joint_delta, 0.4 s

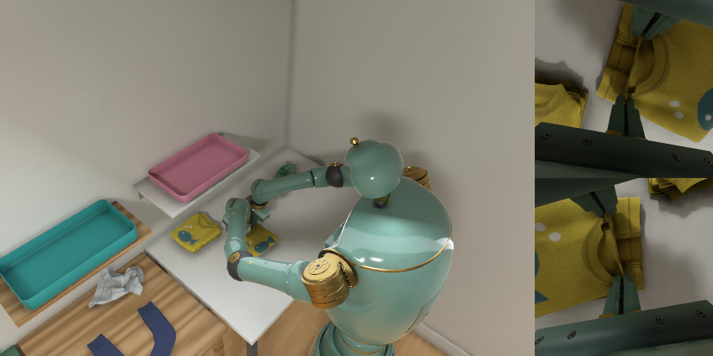R joints 70 9 -81 60 82 -83 -14, 584 -45 814, 19 8 -98, 98 0 19, 3. L joints 66 10 -73 61 79 -87 -16, 585 56 814, 19 -8 -98, -98 1 -19, 2. Torso joints 336. Base. Camera -206 790 2106, 48 -56 -67, -75 -66 1

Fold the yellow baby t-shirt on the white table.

R503506500513503493509503 L502504501511504492508498 B500500500
